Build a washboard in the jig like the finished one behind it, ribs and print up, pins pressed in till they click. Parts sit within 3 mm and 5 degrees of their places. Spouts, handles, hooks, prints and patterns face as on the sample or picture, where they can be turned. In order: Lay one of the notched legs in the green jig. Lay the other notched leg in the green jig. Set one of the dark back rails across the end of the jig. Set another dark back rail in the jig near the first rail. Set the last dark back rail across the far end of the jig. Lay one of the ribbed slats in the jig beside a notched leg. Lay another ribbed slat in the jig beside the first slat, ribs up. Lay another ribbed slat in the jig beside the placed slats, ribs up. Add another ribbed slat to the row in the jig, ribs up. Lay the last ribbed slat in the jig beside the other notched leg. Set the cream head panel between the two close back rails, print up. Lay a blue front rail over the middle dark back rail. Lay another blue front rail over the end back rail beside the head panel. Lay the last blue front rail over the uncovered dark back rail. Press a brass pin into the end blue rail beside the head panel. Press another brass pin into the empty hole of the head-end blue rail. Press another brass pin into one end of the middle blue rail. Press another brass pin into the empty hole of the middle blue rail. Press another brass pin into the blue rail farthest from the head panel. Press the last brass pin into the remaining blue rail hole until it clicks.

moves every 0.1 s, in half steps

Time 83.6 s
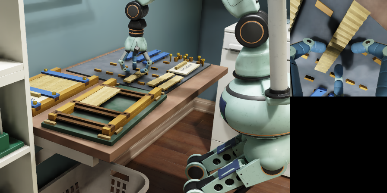C522 R495627629500600500411500545051t500466634i528517634m471517634e544497608

R500506500500500500500
hold
R500500500
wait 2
R500500503 B500502500
R501500508 B500504500
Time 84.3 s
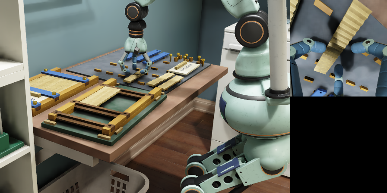C522 R495628630500600500411500545051t500466634i528517634m471517634e543497608

R502500514 B500507500
R503500517 B500509500
R505500521 B501511500
R504500525 B501513500
R505500528 B501514500
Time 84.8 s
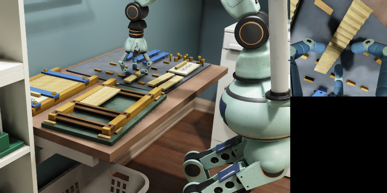C522 R495628630500600499411501545051t500466634i528517634m471517634e542498606

R505500528 B500515501
R505500528 B500515501
R506500526 B500514500
R504500525 B501512500
R502500521 B501510500
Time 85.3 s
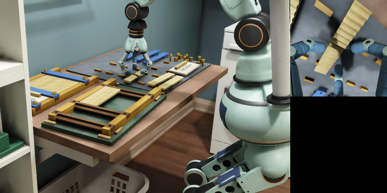C522 R495628629500600499411500545051t500466634i528517634m471517634e541498601

R503500517 B500509500
R504500512 B500506500
R503500507 B500503500
hold
R499500502
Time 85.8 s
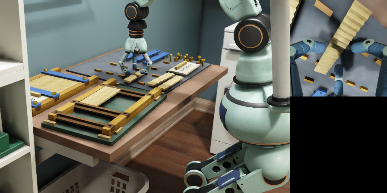C522 R495628629500600499411500545051t500466634i528517634m471517634e541499600

hold
hold
R500506500
R500512500
R500516500
